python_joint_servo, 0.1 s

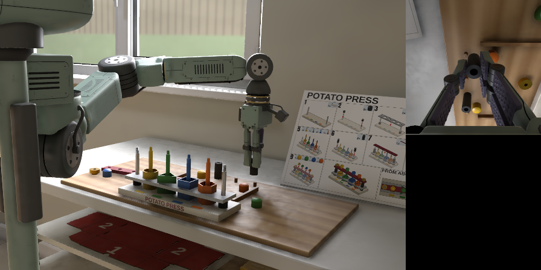R joints -34 108 87 87 73 94 29, 768 -113 894, 1 0 -100, -99 -11 -1, 19. Torso joints 571. Base. Camera -202 -748 1184, 75 63 -19, 65 -76 3
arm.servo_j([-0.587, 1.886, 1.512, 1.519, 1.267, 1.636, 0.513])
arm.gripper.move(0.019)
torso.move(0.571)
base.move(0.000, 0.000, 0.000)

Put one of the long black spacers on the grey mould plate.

arm.servo_j([-0.625, 1.931, 1.458, 1.629, 1.204, 1.655, 0.398])
arm.gripper.move(0.010)
